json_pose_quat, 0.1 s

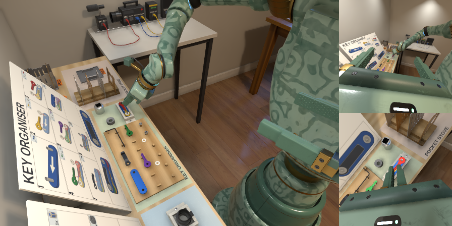R 441 -467 60, 46 -42 -78, -66 -75 1, 9. L 341 17 354, 21 -97 -7, -97 -20 -13, 110. Base. Camera 613 134 577, -37 -63 -69, -87 50 1
{"right": {"position": [0.441, -0.467, 0.060], "rotation": [0.121, 0.883, -0.334, 0.308], "gripper": 0.009}, "left": {"position": [0.341, 0.017, 0.354], "rotation": [0.393, 0.540, -0.493, 0.558], "gripper": 0.110}, "base": [0.000, 0.000, 0.000]}

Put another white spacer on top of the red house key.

{"right": {"position": [0.444, -0.419, 0.065], "rotation": [0.109, 0.895, -0.299, 0.312], "gripper": 0.026}}
